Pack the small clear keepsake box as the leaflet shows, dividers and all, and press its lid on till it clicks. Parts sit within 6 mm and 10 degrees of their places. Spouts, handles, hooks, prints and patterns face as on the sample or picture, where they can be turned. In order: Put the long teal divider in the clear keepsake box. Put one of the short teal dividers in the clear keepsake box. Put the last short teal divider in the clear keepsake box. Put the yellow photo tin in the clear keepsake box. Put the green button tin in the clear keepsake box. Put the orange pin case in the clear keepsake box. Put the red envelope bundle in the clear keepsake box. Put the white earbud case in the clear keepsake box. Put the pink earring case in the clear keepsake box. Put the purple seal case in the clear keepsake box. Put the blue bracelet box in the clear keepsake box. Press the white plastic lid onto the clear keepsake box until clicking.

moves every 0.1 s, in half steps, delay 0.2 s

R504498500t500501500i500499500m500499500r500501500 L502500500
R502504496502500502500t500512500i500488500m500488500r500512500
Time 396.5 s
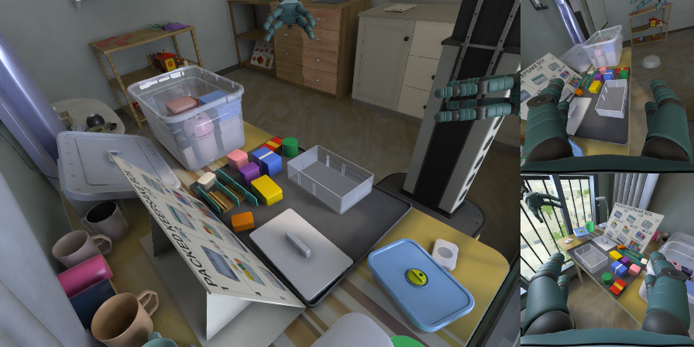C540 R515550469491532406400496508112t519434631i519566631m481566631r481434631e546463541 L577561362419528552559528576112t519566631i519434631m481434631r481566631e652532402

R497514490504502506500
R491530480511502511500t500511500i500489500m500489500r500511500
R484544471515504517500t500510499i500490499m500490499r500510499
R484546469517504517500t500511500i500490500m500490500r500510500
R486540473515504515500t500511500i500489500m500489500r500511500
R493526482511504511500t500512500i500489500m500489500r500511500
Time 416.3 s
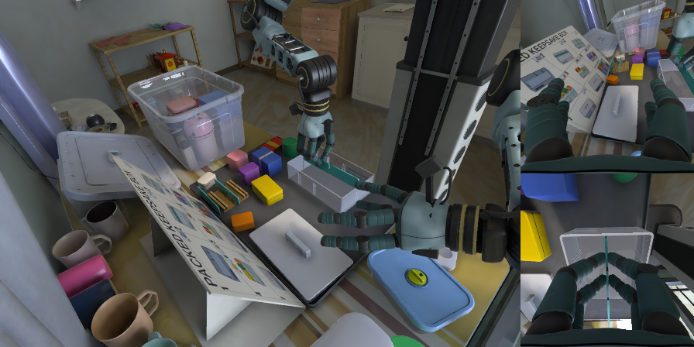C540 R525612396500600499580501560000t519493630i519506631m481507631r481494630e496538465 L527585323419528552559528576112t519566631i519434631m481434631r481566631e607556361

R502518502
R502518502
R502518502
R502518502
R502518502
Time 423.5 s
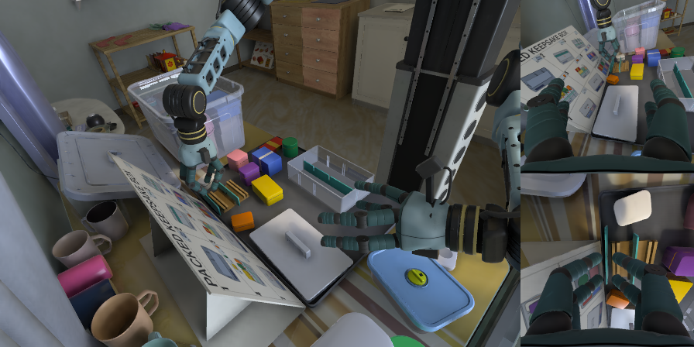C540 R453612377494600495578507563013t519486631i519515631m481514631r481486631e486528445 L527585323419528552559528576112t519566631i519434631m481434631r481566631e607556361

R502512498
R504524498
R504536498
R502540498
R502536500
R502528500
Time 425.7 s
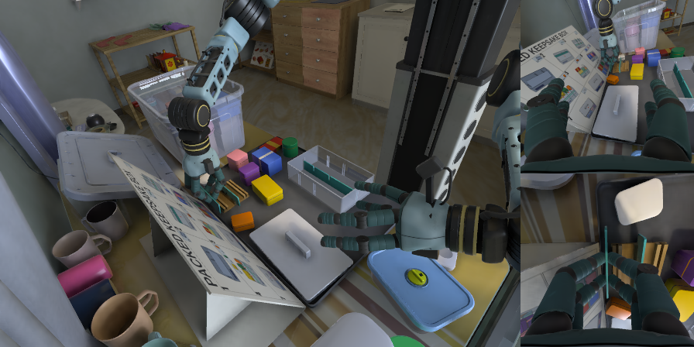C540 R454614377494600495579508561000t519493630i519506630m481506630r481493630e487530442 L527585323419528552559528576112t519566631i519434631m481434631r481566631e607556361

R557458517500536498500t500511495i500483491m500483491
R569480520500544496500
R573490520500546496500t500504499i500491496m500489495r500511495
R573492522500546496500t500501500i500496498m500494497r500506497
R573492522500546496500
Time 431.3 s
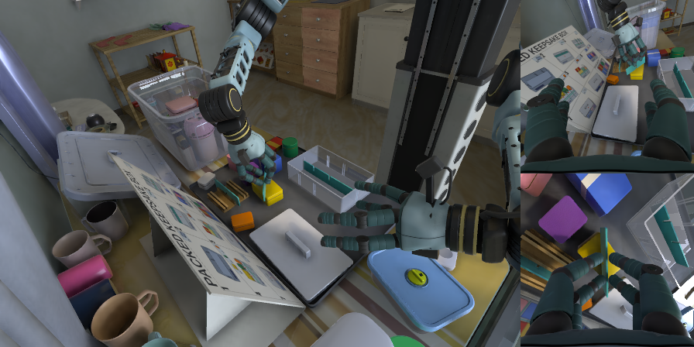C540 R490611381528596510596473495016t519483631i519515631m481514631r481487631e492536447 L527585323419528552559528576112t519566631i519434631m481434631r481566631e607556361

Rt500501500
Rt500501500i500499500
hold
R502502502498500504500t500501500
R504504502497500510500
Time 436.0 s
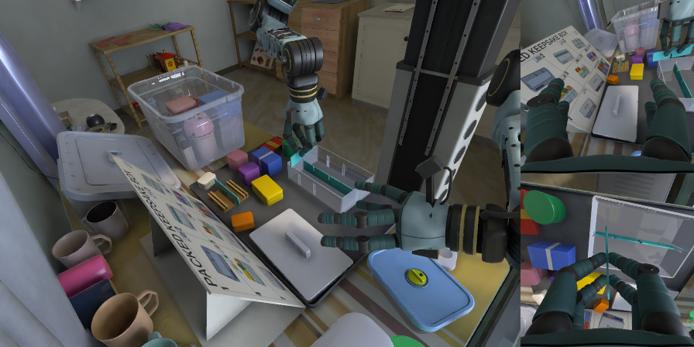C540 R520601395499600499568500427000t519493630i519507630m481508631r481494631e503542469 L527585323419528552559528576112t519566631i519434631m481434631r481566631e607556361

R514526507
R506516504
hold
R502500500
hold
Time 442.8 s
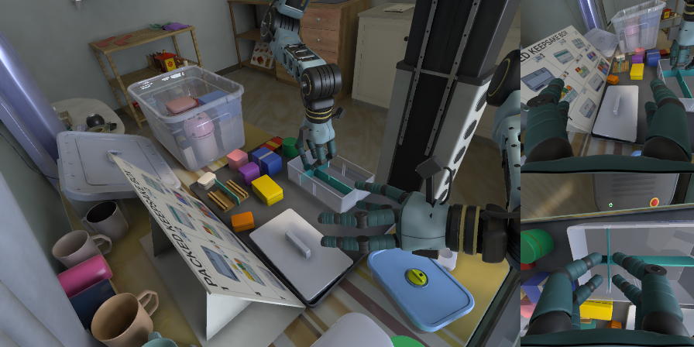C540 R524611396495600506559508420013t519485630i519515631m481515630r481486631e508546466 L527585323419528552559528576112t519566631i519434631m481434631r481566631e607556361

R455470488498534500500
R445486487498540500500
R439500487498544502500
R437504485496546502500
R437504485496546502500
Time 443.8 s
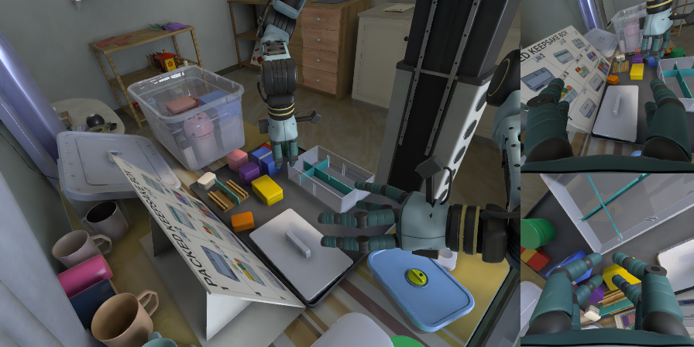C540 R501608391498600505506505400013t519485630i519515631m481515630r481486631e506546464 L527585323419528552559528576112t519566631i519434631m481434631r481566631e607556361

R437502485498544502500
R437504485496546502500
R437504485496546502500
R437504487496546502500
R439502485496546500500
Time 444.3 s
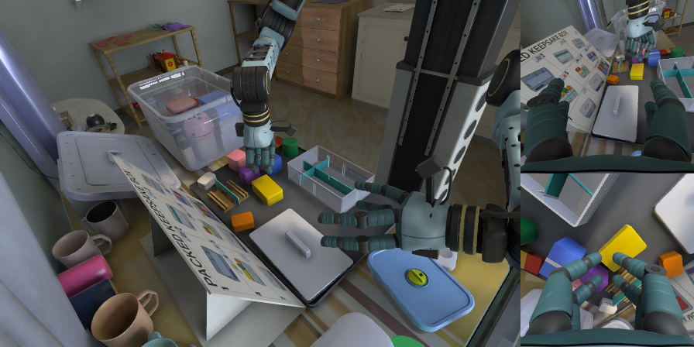C540 R487609387499600503473503404013t519485630i519515631m481515630r481486631e505546460 L527585323419528552559528576112t519566631i519434631m481434631r481566631e607556361

R439504485496546500500
R439504485496544500500
R439504485496544502500
R439504487498544502500
R443502487498542502500
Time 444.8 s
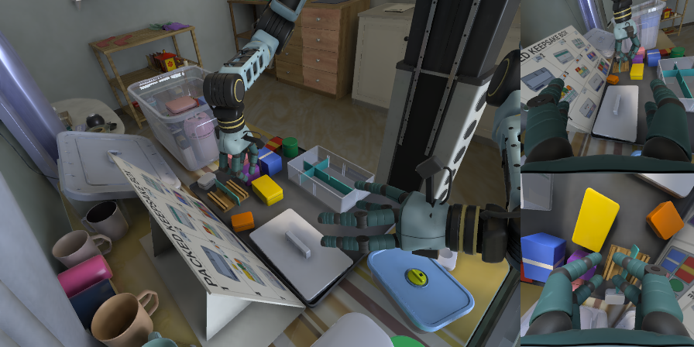C540 R474610384500600501442501418013t519485630i519515631m481515630r481486631e504546453 L527585323419528552559528576112t519566631i519434631m481434631r481566631e607556361

R453502491498534502500
R467500492498524502500
R482500495498514502500
hold
hold
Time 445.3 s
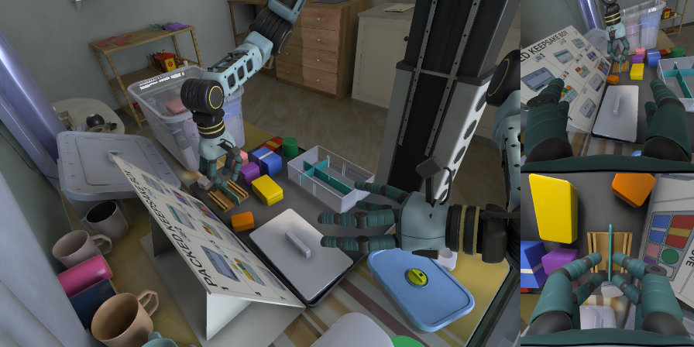C540 R464611382500600500425500434013t519485630i519515631m481515630r481486631e502545447 L527585323419528552559528576112t519566631i519434631m481434631r481566631e607556361

R502498502
hold
R502500502
R502510502
R502522502
R502534500
R500540500
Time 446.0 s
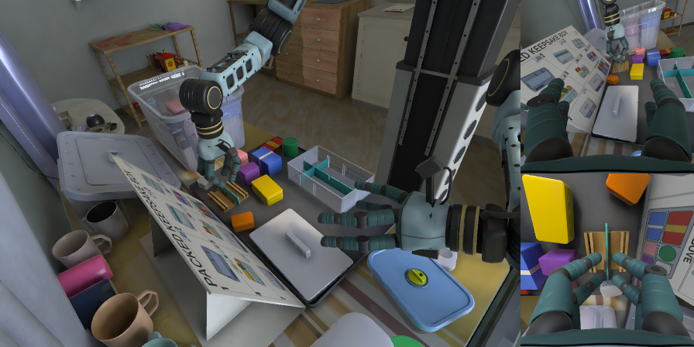C540 R464612382499600500424499435013t519485630i519515631m481515630r481486631e503545447 L527585323419528552559528576112t519566631i519434631m481434631r481566631e607556361

R500536500
R502528500
R502516502
hold
hold
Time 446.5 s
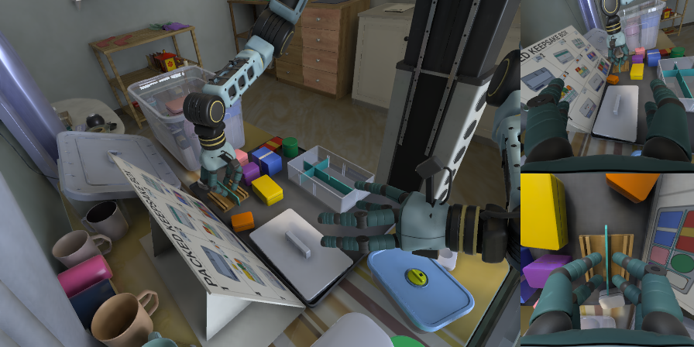C540 R464619382499600500424500435013t519485630i519515631m481515630r481486631e504545445 L527585323419528552559528576112t519566631i519434631m481434631r481566631e607556361

hold
Rt500504500i500496500m500496500r500505500
hold
Rr500505500
Rt500504500i500496500m500496500r500505500
Ri500496500r500505500
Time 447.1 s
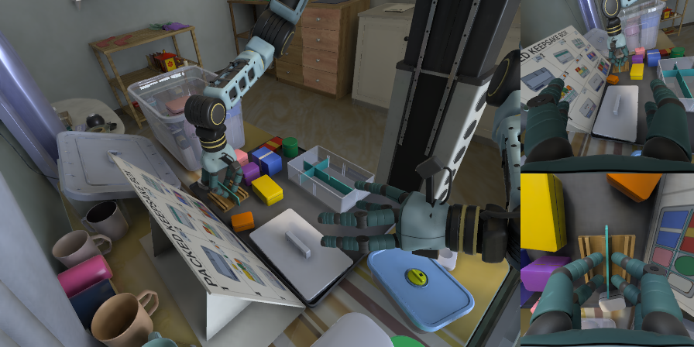C540 R464620382499600500424499435007t519488630i519512631m481512630r481489631e504545445 L527585323419528552559528576112t519566631i519434631m481434631r481566631e607556361

Rt500504501m500496501r500505500
Rt500504501i500496501m500496501
Rt500501500i500499500m500499500r500501499
Rt500504497i500492496m500493496r500509496
Rt500508495i500485492m500486492r500516492
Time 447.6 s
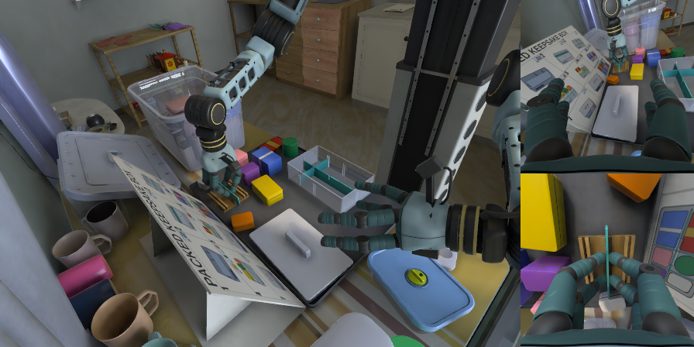C540 R464620382499600500424499435000t519492632i519509632m481509632r481493632e504545445 L527585323419528552559528576112t519566631i519434631m481434631r481566631e607556361

Rt500512494i500481490m500481490r500520489
R502498500
R502496500t500511495i500483491
R502482500t500510495
R502462500
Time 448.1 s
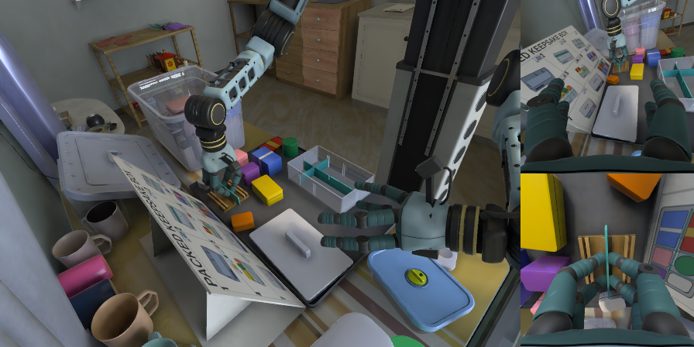C540 R464620382499600500424499435000t519493630i519507630m481508631r481495631e504545445 L527585323419528552559528576112t519566631i519434631m481434631r481566631e607556361

R510438501500494500500
R522422503500486500500
R544436504500472500500
R560460505500462498500
R574482506500454498500
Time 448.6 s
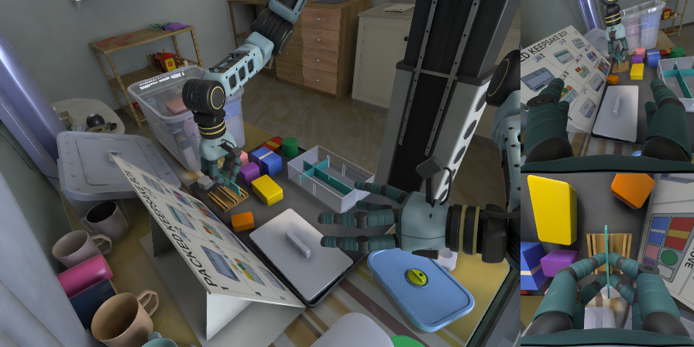C540 R467608382499600499429499430000t519493630i519507630m481508631r481495631e503545450 L527585323419528553559528576112t519566631i519434631m481434631r481566631e607556361

R576488506500452498500
R578492506500452500500
R576492504500452500500
R576492506502452500500
R576490506502452500500
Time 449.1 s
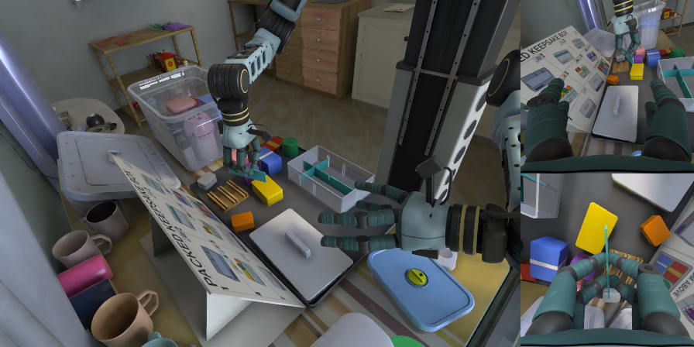C540 R482605383499600499457499410000t519493630i519507630m481508631r481495631e505546457 L527585323419528552559528576112t519566631i519434631m481434631r481566631e607556361

R578490506502452498500
R576490504500452498500
R576492504500452498500
R576492504500452500500
R578492506500452500500
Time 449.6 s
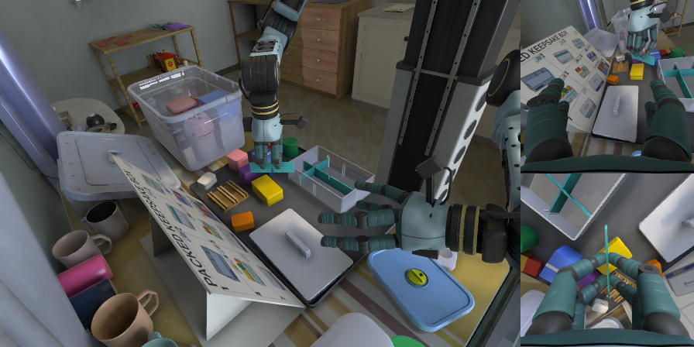C540 R499603384499600499492499400000t519493630i519507630m481508631r481495631e507547460 L527585323419528552559528576112t519566631i519434631m481434631r481566631e607556361

R578490506500452500500
R576490506500452498500
R576490504500452498500
R576492504502452500500
R576492504502452500500
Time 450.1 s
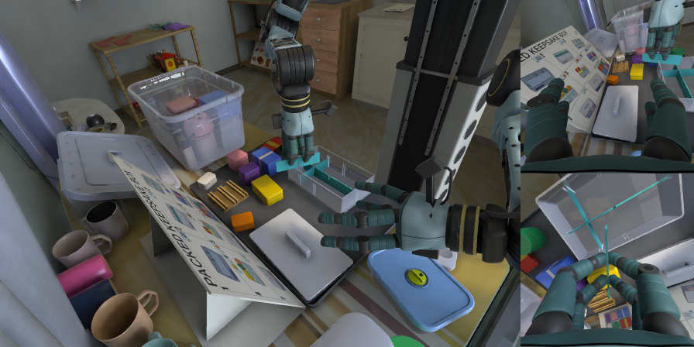C540 R517601385500600499531499405000t519493630i519507630m481508631r481495631e508547461 L527585323419528552559528576112t519566631i519434631m481434631r481566631e607556361

R574494504500452500500
R570500506500456498500
R554514505500466498500
R536528504500478500500
R518526501
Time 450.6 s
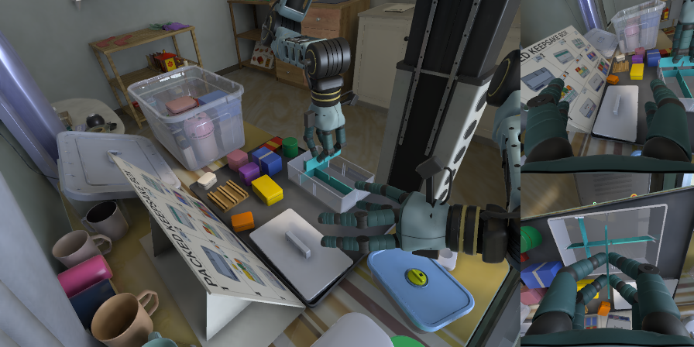C540 R530601385500600499557500418000t519493630i519507630m481508631r481495631e509548459 L527585323419528552559528576112t519566631i519434631m481434631r481566631e607556361

R508514502500496500500
R502504502
R500500502
hold
hold
R500504500500502500500
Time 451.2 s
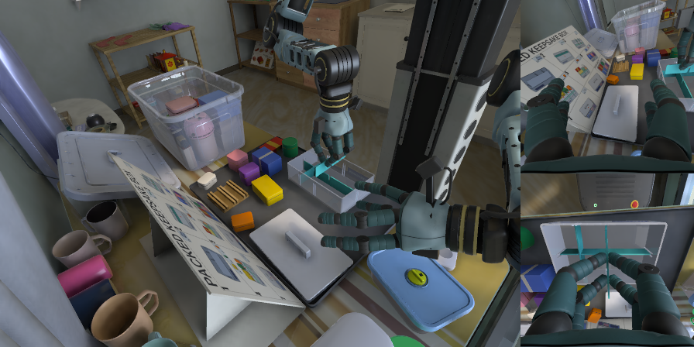C540 R532604385500600500561500421000t519493630i519507630m481508631r481495631e510549458 L527585323419528552559528576112t519566631i519434631m481434631r481566631e607556361

R500508500
R498512502500504500500
R498514502498504500500
R500514502
R500514502
R502514500
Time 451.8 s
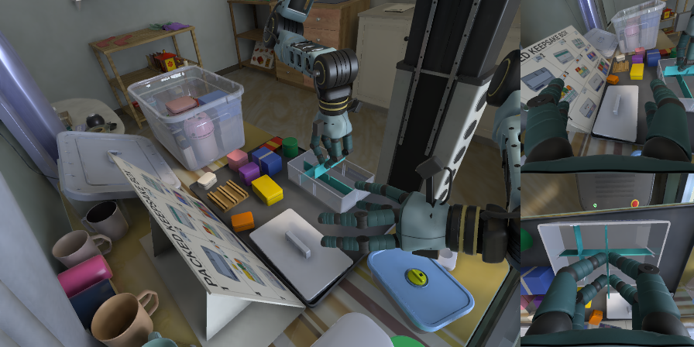C540 R532607385500600499559499420000t519493630i519507630m481508631r481495631e510549459 L527585323419528552559528576112t519566631i519434631m481434631r481566631e607556361

R500514500
R500516500
R500518502
R500520502m500481490r500517491
R500522502
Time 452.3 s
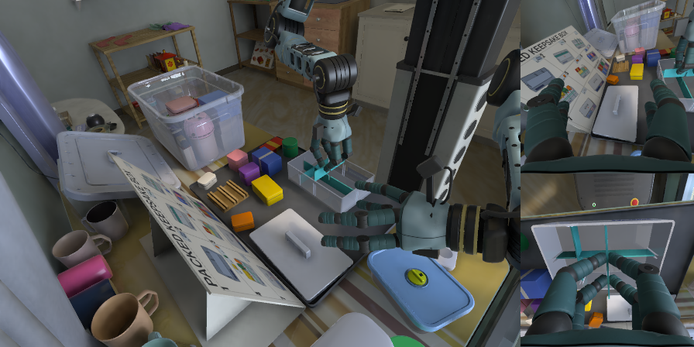C540 R532609385500600499559499419000t519493630i519507630m481508631r481495631e511549459 L527585323419528552559528576112t519566631i519434631m481434631r481566631e606556361

R500522502
R500522502
R500522502
R500522502
R500522502
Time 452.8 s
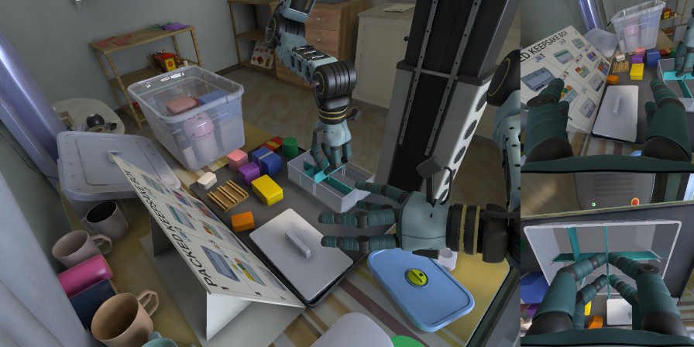C540 R532612385500600499559499420000t519493630i519507630m481508630r481495631e511549459 L527585323419528552559528576112t519566631i519434631m481434631r481566631e606556361

R500522502
R500522502
R500522502
R500522502
R500522502
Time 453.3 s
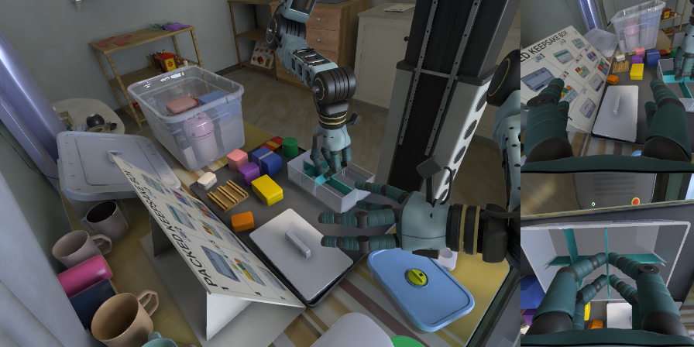C540 R532615385500600499559499420000t519493630i519507630m481508630r481495631e512550459 L527585323419528552559528576112t519566631i519434631m481434631r481566631e606556361

R500522502
R500522502
R500522502
R500522502
R500518502
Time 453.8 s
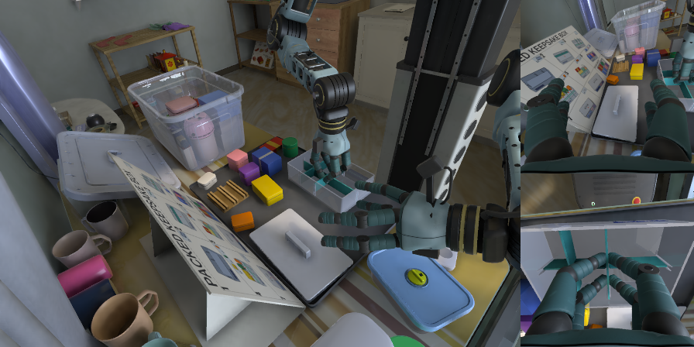C540 R532618385500600499559499419000t519493630i519507630m481508630r481495631e513550458 L527585323419528552559528576112t519566631i519434631m481434631r481566631e606556361

R500514502
hold
hold
hold
R500512502t500515492i500476485m500474483r500525484
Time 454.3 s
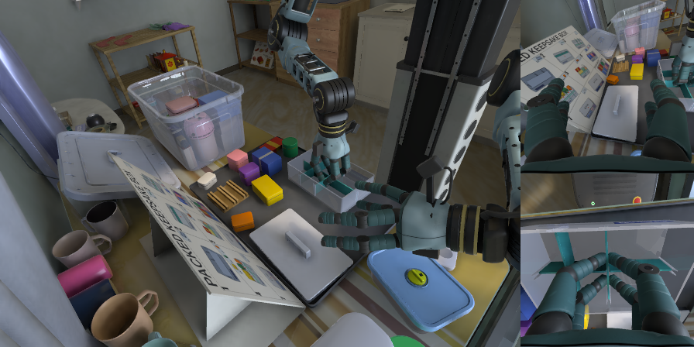C540 R532620385500600499559499419000t519493630i519507630m481508630r481495631e513550458 L527585323419528552559528576112t519566631i519434631m481434631r481566631e606556361

R500514502t500518490i500472482m500471480r500529481
R500514502i500472481m500470480r500529480
hold
hold
R500500500500500500500t500518489i500472481m500471481r500530479
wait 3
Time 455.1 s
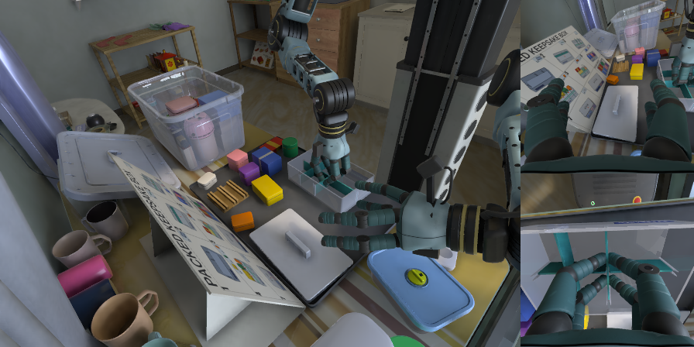C540 R532620385499600499559499419000t519494629i519506630m481507630r481495630e513550458 L527585323419528552559528576112t519566631i519434631m481434631r481566631e606557361

R502500502
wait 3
Rt500517490i500473482m500472482r500529480
Rt500508496i500487493m500486493r500514492
Rt500499500i500501500m500501500r500499500
Rt500497500i500503500m500503500r500497500
Rt500495500i500505500m500505500r500495500
hold
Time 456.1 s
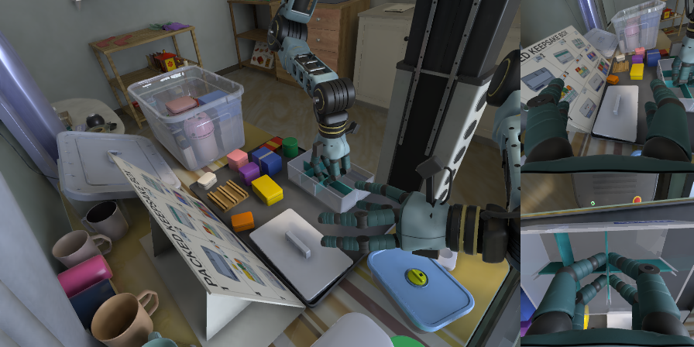C540 R532620385499600498559499419000t519492630i519508630m481509630r481493631e513550458 L527585323419528552559528576112t519566631i519434631m481434631r481566631e607556361

Rt500499500i500502500m500502500r500498500
R500498500t500499500i500502500m500501500r500496500
Rt500498501i500502500m500501500r500496500
R500500500i500503501m500502501
R502504502t500498501
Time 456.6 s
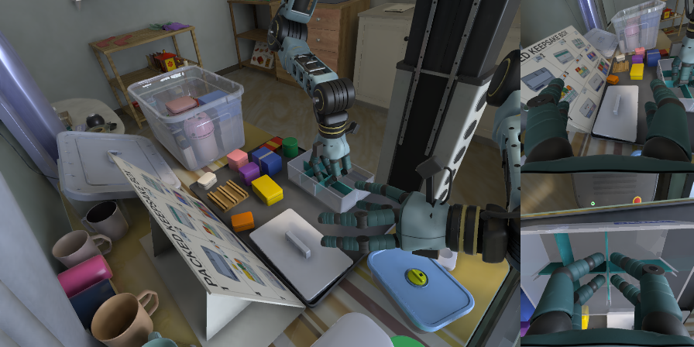C540 R532620385500600499559499419008t519488630i519512630m481513630r481488631e513550458 L527585323419528552559528576112t519566631i519434631m481434631r481566631e607556361

R502500502502500500500
R502490502
R500478502t500499500
R500468502
R500472502
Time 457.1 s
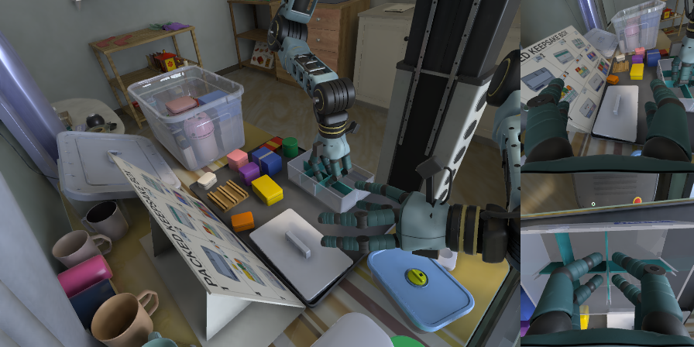C540 R532619385500600499559500419012t519486631i519514631m481514631r481486631e513550458 L527585323419528552559528576112t519566631i519434631m481434631r481566631e607556361

hold
hold
hold
R502496500t500498500i500502500m500502500r500498500
R502482502t500486500i500514500m500514500r500486500
R498468500498502498500t500476500i500524500m500524500r500476500
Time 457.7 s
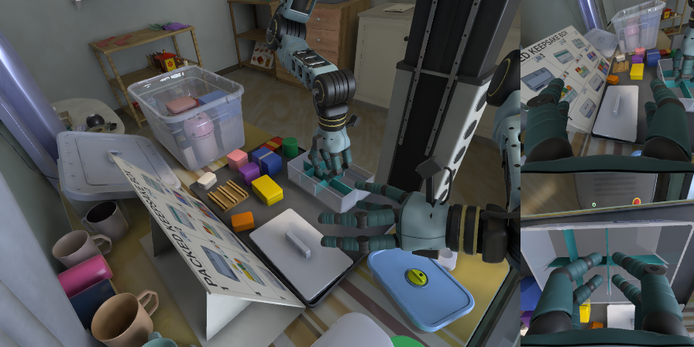C540 R532616385500600500559500419012t519486631i519514631m481514631r481486631e512550458 L527585323419528552559528576112t519566631i519434631m481434631r481566631e607556361

R488464501498514494500
R478472497497526488500r500486500
R470482498497536482500t500496500
R464486496497538480500
R462488496497540480500
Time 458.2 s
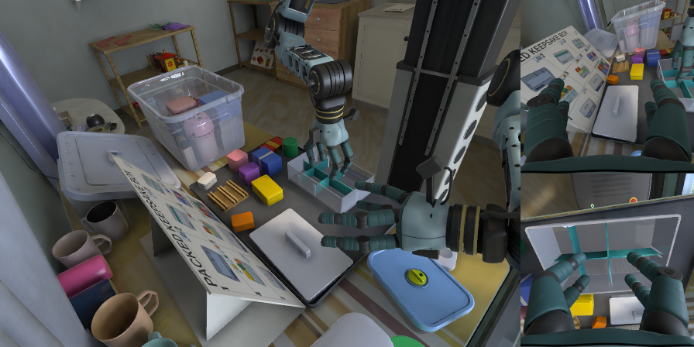C540 R530610385504600498552496414058t519462631i519537631m481537631r481463631e511549461 L527585323419528552559528576112t519566631i519434631m481434631r481566631e607556361

R464488496497540480500
R464490496497542480500
R464490498495542480500
R464490498495542480500
R464488498495542480500
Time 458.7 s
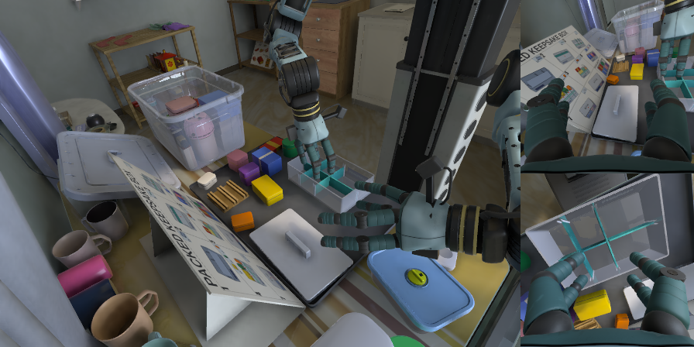C540 R521607384519598491519488403060t519462631i519538631m481538631r481462631e510548465 L527585323419528552559528576112t519566631i519434631m481434631r481566631e607556361

R464490496497540480500
R464488496497540480500
R464490496497540480500
R464490498497542480500
R464490498495542480500
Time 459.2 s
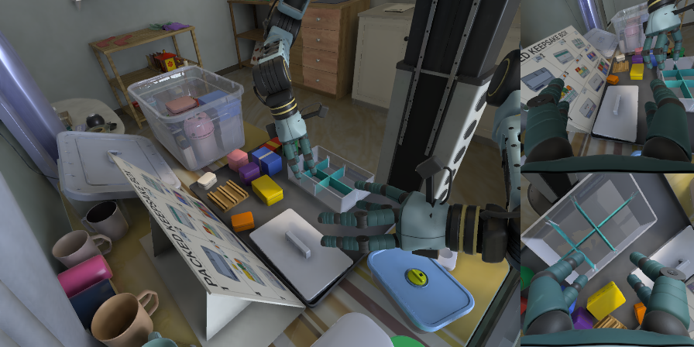C540 R513605383529594481487485402060t519462631i519538631m481538631r481462631e510547468 L527585323419528552559528576112t519566631i519434631m481434631r481566631e607556361

R464488498495542480500
R466490498495540480500
R466488496497540480500
R466490496497540480500
R466490496497542480500
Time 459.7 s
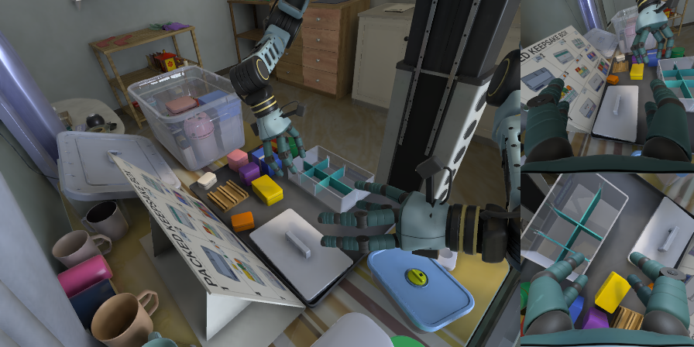C540 R505603382536588468456486411060t519462631i519538631m481538631r481462631e512547471 L527585323419528552559528576112t519566631i519434631m481434631r481566631e607556361

R466490498495542480500
R466488498495542480500
R466490498495542480500
R466492496497540480500
R468512498497538482500
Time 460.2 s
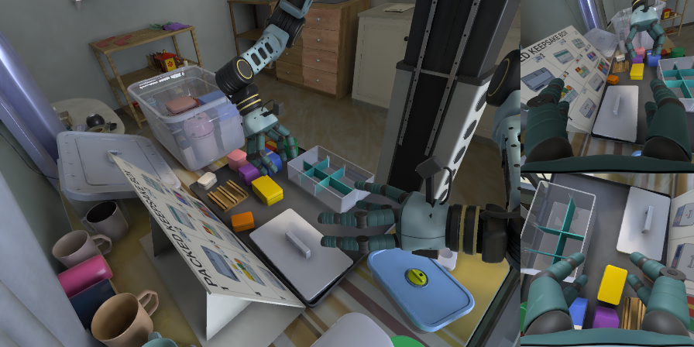C540 R498600381537581455429493430060t519462631i519538631m481538631r481462631e514548472 L527585323419528552559528576112t519566631i519434631m481434631r481566631e607556361

R472532498497534484500
R482548499497522490500
R492548498
R498534500500504500500
R502516500
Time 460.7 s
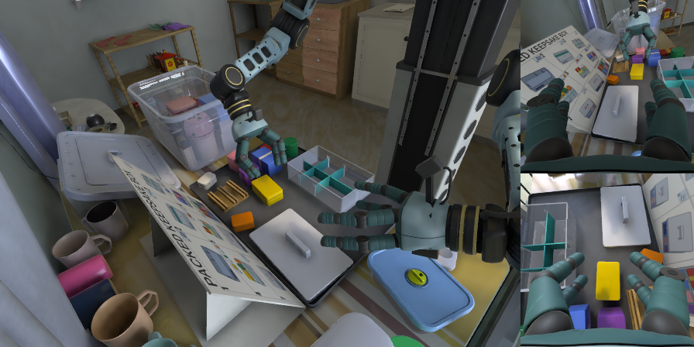C540 R492607380535576445416500446060t519462631i519538631m481538631r481462631e517549471 L527585323419528552559528576112t519566631i519434631m481434631r481566631e607556361

hold
hold
hold
R502512502
R502524502
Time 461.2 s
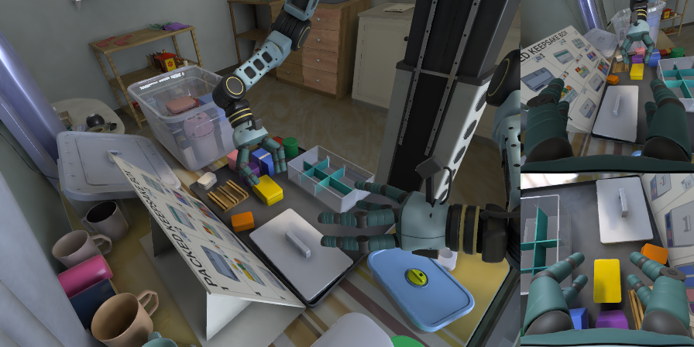C540 R492609380534576445415500447060t519462631i519538631m481538631r481462631e517550470 L527585323419528552559528576112t519566631i519434631m481434631r481566631e607556361

R504536502
R502540500
R502536500
R502528500
R502516502
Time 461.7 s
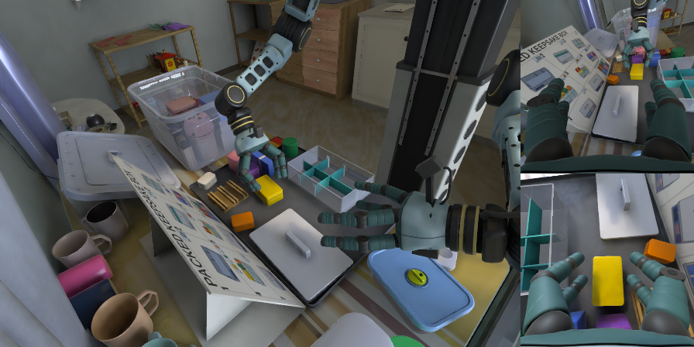C540 R492616380534576445415500447060t519462631i519538631m481538631r481462631e518551468 L527585323419528552559528576112t519566631i519434631m481434631r481566631e607556361

R502508502
hold
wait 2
Rt500511500i500490500m500490500r500510500
Rt500504500i500494500m500494500r500506500
Rt500504500i500496500m500496500r500504500
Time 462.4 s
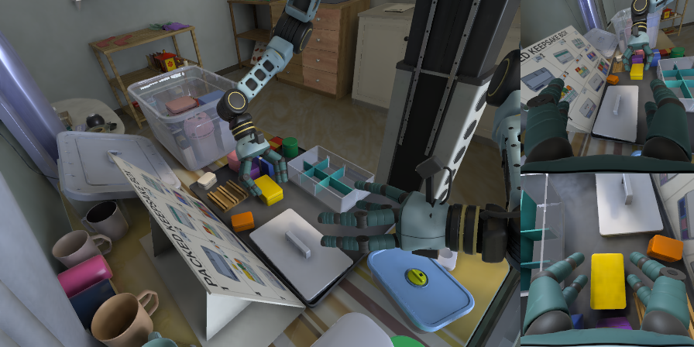C540 R492618380534577445415500447060t519462631i519538631m481538631r481462631e518551467 L527585323419528552559528576112t519566631i519434631m481434631r481566631e607556361

Rt500504500i500495500r500505500
Ri500495499m500494499r500505499
Rt500508499i500489498m500488498r500512498
Rt500510497i500484496m500481496r500517496
Rr500517496
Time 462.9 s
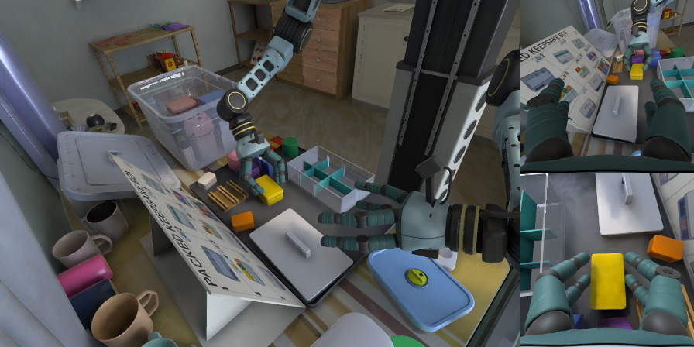C540 R492618380534577445415500447042t519471631i519529631m481533631r481469631e518551467 L527585323419528552559528576112t519566631i519434631m481434631r481566631e607556361

R502490500t500497501i500504501m500496500r500503500
R502476500m500495500r500504500
R502452500
R504424500m500493500r500506500
R522412497500498500500m500492499r500507499
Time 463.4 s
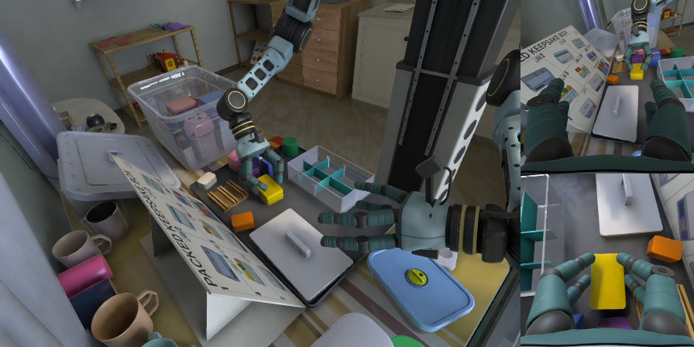C540 R493616380534577445415500447034t519474631i519524630m481532632r481468631e518550468 L527585323419528552559528576112t519566631i519434631m481434631r481566631e607556361

R553416489500496500500r500508499
R589438483500494500500m500491499
R613460478500492500500m500491498r500509498
R625476475500490498500m500490498r500510498
R629484475500490498500m500489498
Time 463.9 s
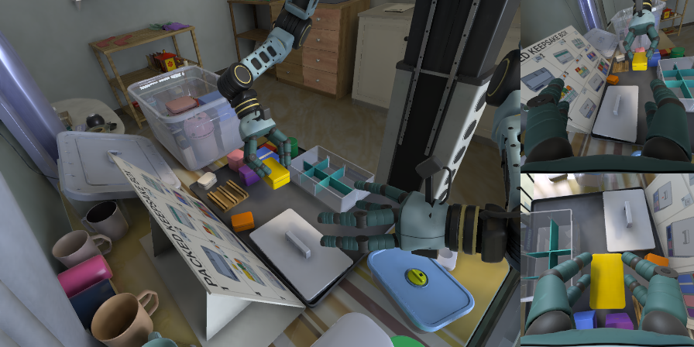C540 R502600378535577446416500445038t519473631i519527631m481531632r481468632e520550474 L527585324419528552559528576112t519566631i519434631m481434631r481566631e607556361

R627490475500492498500r500511498
R625496477500492500500m500488498r500512498
R603506480498494500500m500488497
R569520486498494500500m500487497r500513498
R538524494r500514497
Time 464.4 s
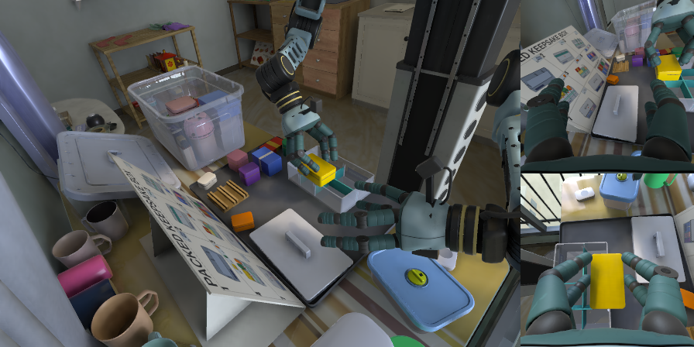C540 R531598372538577449420500440038t519472631i519527631m481531632r481469632e529552474 L527585323419528552559528576112t519566631i519434631m481434631r481566631e607556361

R514518499m500486497
Rm500486496r500515496
Rm500485496r500516496
hold
Rm500484496r500517496
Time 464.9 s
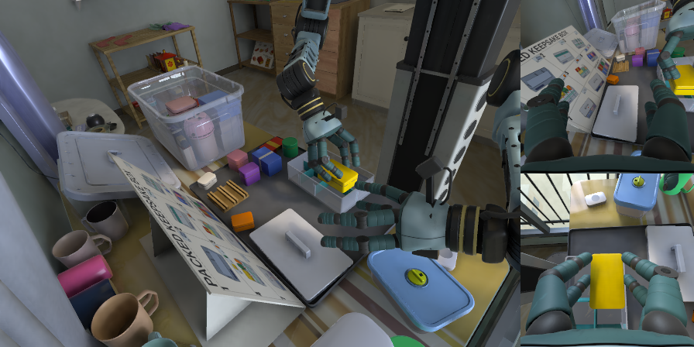C540 R535602371539577449421500439038t519472631i519527631m481531631r481469631e532553473 L527585323419528552559528576112t519566631i519434631m481434631r481566631e606556361

hold
R500500500t500497500i500504500m500487496r500514496
R498504500
R498510500t500497500
R498512500i500502501m500486497
